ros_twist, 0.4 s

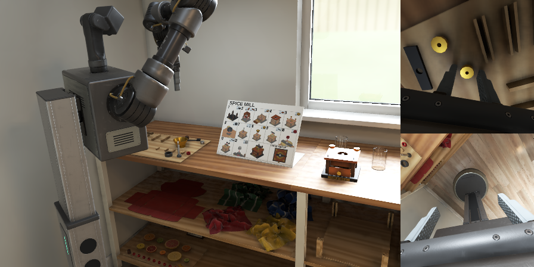R 317 -19 468, 0 0 -100, 0 -100 0, 110. L 406 657 29, 0 0 -100, 100 -9 0, 38. Base. Camera -340 -1309 755, 49 81 -33, 84 -54 -6

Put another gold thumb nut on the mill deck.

right_twist: {linear: {x: 0.000, y: 0.000, z: 0.000}, angular: {x: 0.00, y: 0.00, z: 0.00}}
right_gripper: {position: 0.110}
left_twist: {linear: {x: -0.002, y: -0.001, z: -0.008}, angular: {x: 0.00, y: -0.01, z: 0.00}}
left_gripper: {position: 0.038}
cmd_vel: {linear: {x: 0.000, y: 0.000}, angular: {z: 0.000}}
